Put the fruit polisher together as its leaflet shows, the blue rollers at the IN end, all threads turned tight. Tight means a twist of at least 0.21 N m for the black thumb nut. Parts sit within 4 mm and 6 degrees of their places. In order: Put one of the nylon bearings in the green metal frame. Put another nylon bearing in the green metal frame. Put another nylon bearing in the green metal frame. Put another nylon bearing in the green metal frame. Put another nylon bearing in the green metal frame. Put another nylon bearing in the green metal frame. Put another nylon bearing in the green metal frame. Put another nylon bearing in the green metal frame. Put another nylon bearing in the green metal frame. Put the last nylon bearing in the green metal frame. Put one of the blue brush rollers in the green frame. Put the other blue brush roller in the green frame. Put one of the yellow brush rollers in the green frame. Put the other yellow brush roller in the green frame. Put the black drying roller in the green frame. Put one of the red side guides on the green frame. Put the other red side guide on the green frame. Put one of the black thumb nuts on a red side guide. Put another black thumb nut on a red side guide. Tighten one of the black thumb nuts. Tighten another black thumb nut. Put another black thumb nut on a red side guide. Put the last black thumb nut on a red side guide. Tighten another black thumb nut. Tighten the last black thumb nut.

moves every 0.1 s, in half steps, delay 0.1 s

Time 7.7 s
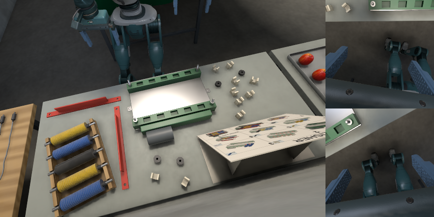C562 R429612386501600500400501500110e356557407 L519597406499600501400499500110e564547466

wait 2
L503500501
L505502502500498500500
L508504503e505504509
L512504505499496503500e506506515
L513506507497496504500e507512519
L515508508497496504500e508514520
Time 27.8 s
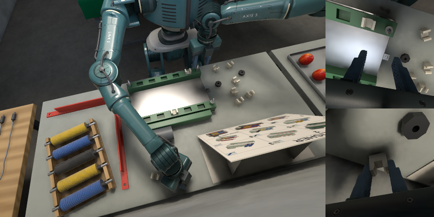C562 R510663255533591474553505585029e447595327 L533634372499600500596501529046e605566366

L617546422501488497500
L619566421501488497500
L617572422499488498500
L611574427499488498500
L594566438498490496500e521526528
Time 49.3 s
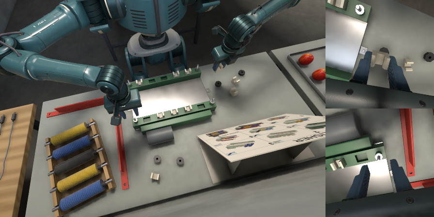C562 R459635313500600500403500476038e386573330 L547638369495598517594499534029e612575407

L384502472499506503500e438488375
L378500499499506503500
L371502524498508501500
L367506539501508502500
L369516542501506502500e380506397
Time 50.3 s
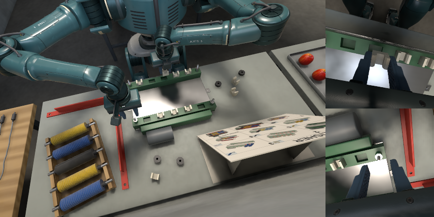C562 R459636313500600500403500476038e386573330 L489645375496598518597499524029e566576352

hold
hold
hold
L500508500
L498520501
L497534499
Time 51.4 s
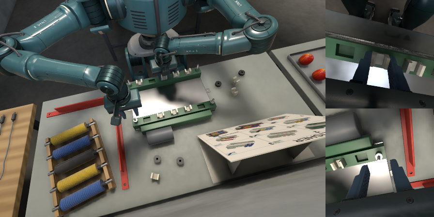C562 R459635313500600500403500476038e386573330 L488656375496598518597500524029e562583351

hold
L500504500500500500510
L500504500500500500509
hold
hold
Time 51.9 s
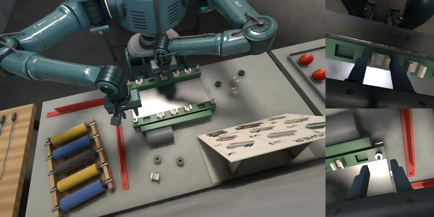C562 R459636313500600500403500476038e386573330 L488656375496598518597500524038e562583351

R503500492500502500508 L500488500
R510504477498506501500 L502468499
R522514451498512501500 L514452497499492498508
R535528419496518500500 L536444491500480496500
R545538391494524501500 L568456483499462494500
R552546377494528501500e589520463 L601486478497442490500e603470557
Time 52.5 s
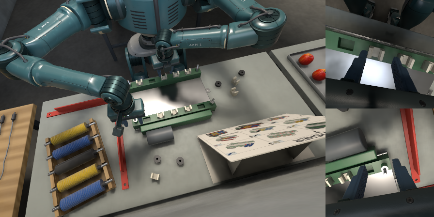C562 R463638303500600498401500485046e392575327 L492647374496598517595499530046e567578353

R553550376494530501500e596526469 L622510476496432488500
R552550379493528499500e605530477 L626518474495428489500
R548546388493526499500 L626520474495428489500
R540540403493522499500 L632522473495424489500
R529532429493516499500 L638522472495422489500
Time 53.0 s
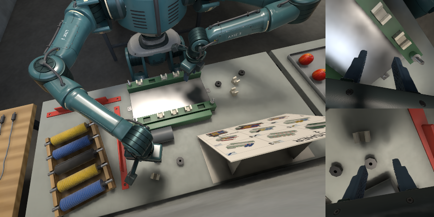C562 R477651271498600494401499510046e419582319 L522648367496599511561494579046e596574375

R517518460495510498500 L640522471493420490500
R507506483 L637520470493422490500e547510618
R502502495 L634520472494424492500e534508606
L621520474493432495500e519508585
L596518480494446496500
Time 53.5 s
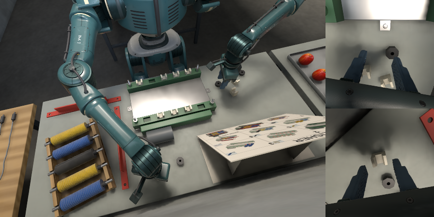C562 R481655261499600492402500519046e431587320 L558654360499600503492497600046e612577407

L562512486496464497500
L531504491499482498500
hold
L502500499
hold
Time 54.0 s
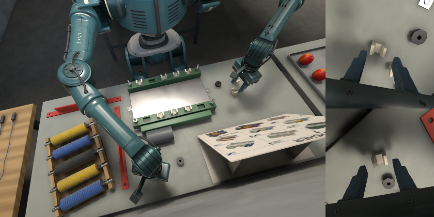C562 R481655261499600491402500518046e431587320 L573656357500600500463500593046e614579416

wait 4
L498500501
hold
L498500501
hold
hold
R499508498500502500500 L497508495
R498518496 L495520489
R500532496501502502500 L497532490
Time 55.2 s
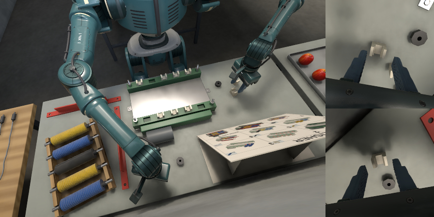C562 R481656261499600491402500519046e431587320 L573657356500600500464500593046e614579415

R501540497 L500540496
R499534498 L500532500
R499520498499500498472 L501520502500500500472
hold
hold
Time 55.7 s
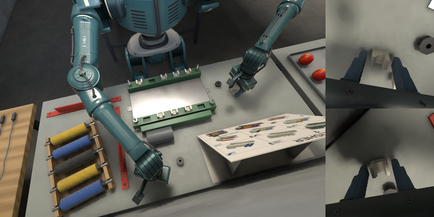C562 R481664260499600492402500520037e435592321 L573665355500600501463499593041e613581412

L500500500
hold
hold
R500496500 L497496499
R499480507 L495480498500496500500
R496456518500496500500 L487456493500488500500
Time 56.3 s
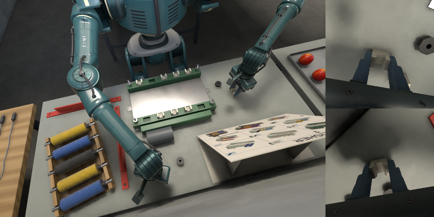C562 R481664260499600492402500520029e434592320 L572665355500600501463499593029e613581412

R492430542500490500500 L472430485500474500500
R489414566500484500500 L457412477500460500500e495468473
R485424593500480500500 L442406469500444500500e489462452
R481444613502476499500 L429408462500432500500e479460432
R477470626503472501500 L420426458500424500500e471462421
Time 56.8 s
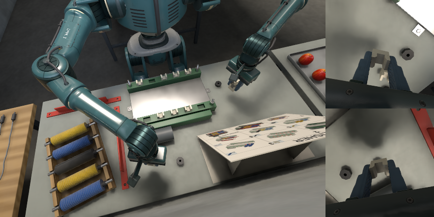C562 R479646274500599490400501509029e417579320 L564646351500600500438500578029e612574406

R476488634503470501500 L416454455500418500500e462468412
R479504634503472501500 L415480456501414502500e453476409
R481512625502474499500 L414496454501414502500e448484412
R484514600502478499500 L422514457500422500500e445494418
R490512568502484499500 L432532463498432501500e449506432
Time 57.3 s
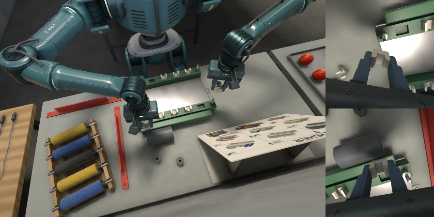C562 R473643308502600490401500484029e398575324 L541635339500600501401500515029e601567383

R494508537503492501500 L451544474498450501500
R498504514 L475548486498472501500
L490538494500488500500
L497520499
L500506500
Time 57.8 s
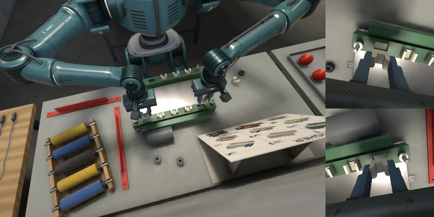C562 R471645317502600491403500477029e396576325 L530645333500600501403500477029e592570371

hold
hold
L500500500
R500502500 L500502500
R500510500500498500500 L499508498
R500518500501498502500 L498518496
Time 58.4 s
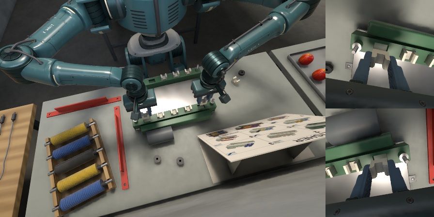C562 R471646317502600491403500477029e396576325 L530646333500600501403501477029e592571370

R500532500 L498532496
R498542501 L499542498
R498540501 L500540500
R500530500 L500530500
R500516500 L500518500
